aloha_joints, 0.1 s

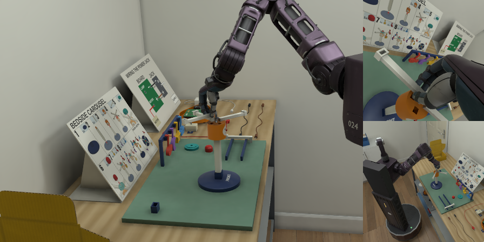R joints -8 137 -8 131 84 -70 131, 348 -393 262, 0 -1 -100, 13 -99 1, 7, tips 13 28 104, 20 48 105, 5 46 105, -8 36 47, -18 35 43. Torso joints 629. Base. Camera 1028 799 730, -41 -85 -34, -88 46 -7
[-0.131, 2.383, -0.138, 2.285, 1.471, -1.229, 2.279, 0.09, 0.013, 0.028, 0.104, 0.020, 0.048, 0.105, 0.005, 0.046, 0.105, -0.008, 0.036, 0.047, -0.018, 0.035, 0.043, 0.629, 0.000, 0.000, 0.000]

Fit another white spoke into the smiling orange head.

[-0.133, 2.385, -0.139, 2.292, 1.459, -1.228, 2.283, 0.00, 0.013, 0.043, 0.100, 0.019, 0.043, 0.103, 0.005, 0.039, 0.102, -0.008, 0.035, 0.048, -0.018, 0.035, 0.043, 0.629, 0.000, 0.000, 0.000]
